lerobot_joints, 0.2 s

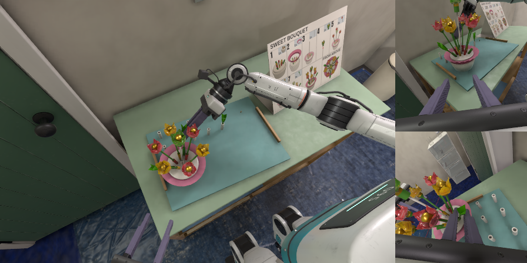R joints 64 -6 -51 47 -90 70 -18, 534 199 149, -13 80 -59, 76 -30 -58, 14. L joints 108 129 -131 115 -40 45 -92, 327 386 109, 67 -60 -44, -67 -74 0, 60. Torso joints 353. Camera 224 293 765, 43 -20 -88, -46 -89 -2
{"right_j1.pos": 63.9, "right_j2.pos": -6.5, "right_j3.pos": -51.2, "right_j4.pos": 46.7, "right_j5.pos": -90.2, "right_j6.pos": 70.4, "right_j7.pos": -18.4, "right_grip.pos": 11, "left_j1.pos": 107.6, "left_j2.pos": 129.2, "left_j3.pos": -131.2, "left_j4.pos": 114.7, "left_j5.pos": -40.3, "left_j6.pos": 45.3, "left_j7.pos": -92.1, "left_grip.pos": 47, "t1.pos": 352.9}

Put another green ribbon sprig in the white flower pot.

{"right_j1.pos": 62.6, "right_j2.pos": -6.4, "right_j3.pos": -51.9, "right_j4.pos": 47.9, "right_j5.pos": -90.6, "right_j6.pos": 69.4, "right_j7.pos": -18.1, "right_grip.pos": 9, "left_j1.pos": 107.6, "left_j2.pos": 129.2, "left_j3.pos": -131.2, "left_j4.pos": 114.7, "left_j5.pos": -40.3, "left_j6.pos": 45.3, "left_j7.pos": -92.1, "left_grip.pos": 47, "t1.pos": 352.9}
